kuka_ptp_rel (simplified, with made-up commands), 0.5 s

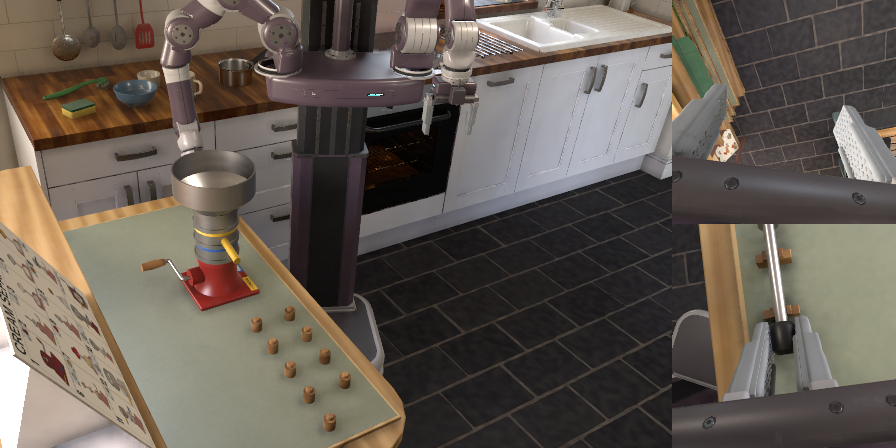R joints 87 51 66 70 77 33 -11, 189 -391 32, 52 24 -82, 42 -91 0, 21. L joints 2 13 15 111 0 41 -1, 404 197 363, 0 0 -100, 0 100 0, 94. Torso joints 927. Base. Camera 1845 -305 1012, -83 14 -53, 13 99 6

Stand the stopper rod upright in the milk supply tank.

R: PTP_REL {A1 -0.05, A2 -0.56, A3 0.07, A4 0.45, A5 -0.02, A6 0.02, A7 0.08}
R: GRIP(0.0)
